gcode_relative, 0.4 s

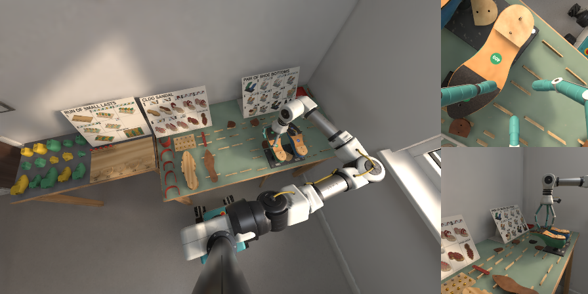R 388 -441 982, 0 6 -100, -8 100 6, 59, tips 0 -36 199, 31 18 199, -31 18 199. Base. Camera 52 -30 1879, 39 -11 -91, -29 -96 -1

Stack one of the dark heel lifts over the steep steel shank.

G91 G1 X48.0 Y36.5 Z46.6 A-1.8 B-0.5 C19.8 S58.7
